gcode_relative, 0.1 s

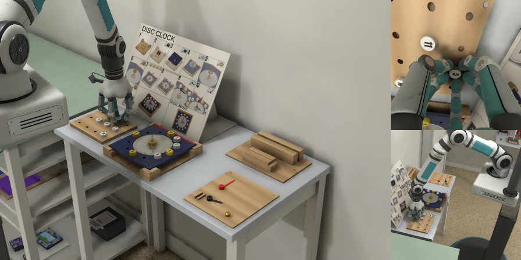R 492 306 27, 0 0 -100, 84 -54 1, 26, tips 0 -21 146, 20 -7 146, 12 17 146, -12 17 147, -20 -7 147. Base. Camera -260 -1207 923, 50 71 -49, 81 -58 -1

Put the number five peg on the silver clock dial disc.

G91 G1 X-0.8 Y-0.6 Z-1.0 A0.0 B0.0 C0.0 S19.3
M100 (thumb) 0.0 3.0 0.0
M100 (index) -3.0 1.0 0.0
M100 (middle) -2.7 -2.9 0.7
M100 (ring) 2.0 -2.0 0.0
M100 (little) 4.0 1.0 0.0
